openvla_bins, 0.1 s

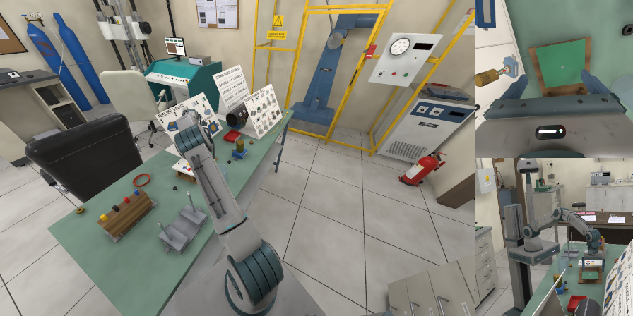R -232 -42 944, 1 74 67, 88 31 -37, 110. Base. Camera 1527, 0 -75 -66

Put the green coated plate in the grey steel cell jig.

134 134 130 128 123 123 255 128 128 128
